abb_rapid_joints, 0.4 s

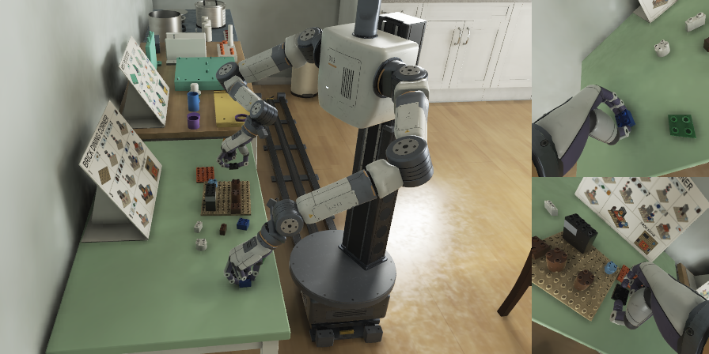R joints 53 43 -84 127 21 -99 103, 444 -152 55, 1 2 -100, 92 -40 0, 16, tips 17 26 106, 17 68 107, 6 45 62, -10 43 56, -22 42 51. L joints 77 47 -103 72 84 -29 6, 669 295 22, 0 0 -100, -92 39 0, 26, tips 15 -26 124, 24 -66 125, 7 -67 125, -10 -43 56, -22 -42 50. Torso joints 651. Base. Camera 1144 1085 918, -47 -70 -53, -84 55 3
T_ROB_R: MoveAbsJ [53.4,42.9,-83.8,127.2,21.0,-99.5,103.4], vmax, fine, tool0;
T_ROB_R: g_MoveTo 15.8;
T_ROB_R: Set_thumb [16.8,26.0,106.3];
T_ROB_R: Set_index [17.4,68.3,107.0];
T_ROB_R: Set_middle [6.3,45.4,62.5];
T_ROB_R: Set_ring [-9.9,42.8,55.9];
T_ROB_R: Set_little [-21.9,41.9,51.1];
T_ROB_L: MoveAbsJ [76.8,46.9,-103.3,71.7,84.0,-28.6,6.2], vmax, fine, tool0;
T_ROB_L: g_MoveTo 26.0;
T_ROB_L: Set_thumb [15.0,-25.6,124.3];
T_ROB_L: Set_index [23.5,-66.4,125.3];
T_ROB_L: Set_middle [6.6,-66.8,125.4];
T_ROB_L: Set_ring [-10.4,-43.2,55.5];
T_ROB_L: Set_little [-21.9,-41.9,50.5];
Set_torso [650.7];
Set_base [0.0,0.0,0.0];

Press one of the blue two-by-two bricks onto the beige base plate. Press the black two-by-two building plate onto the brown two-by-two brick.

T_ROB_R: MoveAbsJ [57.9,23.2,-80.9,111.5,24.4,-106.8,105.3], vmax, fine, tool0;
T_ROB_R: g_MoveTo 0.8;
T_ROB_R: Set_thumb [17.7,38.1,101.2];
T_ROB_R: Set_index [19.2,57.1,102.3];
T_ROB_R: Set_middle [6.3,45.4,62.4];
T_ROB_R: Set_ring [-10.0,43.0,55.6];
T_ROB_R: Set_little [-21.4,41.5,51.1];
T_ROB_L: MoveAbsJ [76.8,46.9,-103.3,71.8,83.9,-28.6,6.2], vmax, fine, tool0;
T_ROB_L: g_MoveTo 11.0;
T_ROB_L: Set_thumb [17.1,-49.6,116.4];
T_ROB_L: Set_index [22.6,-55.2,121.5];
T_ROB_L: Set_middle [5.5,-55.5,120.4];
T_ROB_L: Set_ring [-10.1,-42.6,55.6];
T_ROB_L: Set_little [-21.5,-41.8,50.4];
